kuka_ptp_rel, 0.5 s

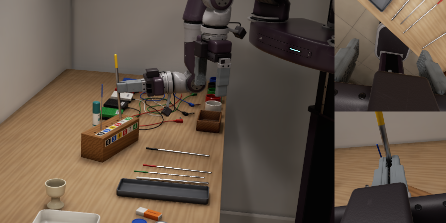R joints -11 59 49 76 28 -88 4, 560 -201 1001, 95 -29 -10, -30 -95 -4, 7. L joints -11 28 21 99 0 33 11, 445 113 1085, 0 0 -100, 0 -100 0, 94. Torso joints 876. Camera 1167 1272 1467, -44 -84 -32, -89 44 6

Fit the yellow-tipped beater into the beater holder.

R: PTP_REL {A1 -0.19, A2 9.84, A3 -4.92, A4 -10.79, A5 5.70, A6 -0.29, A7 -4.62}
R: GRIP(0.0)
L: PTP_REL {A1 -0.02, A2 -0.15, A3 0.05, A4 0.17, A5 -0.01, A6 -0.11, A7 0.04}
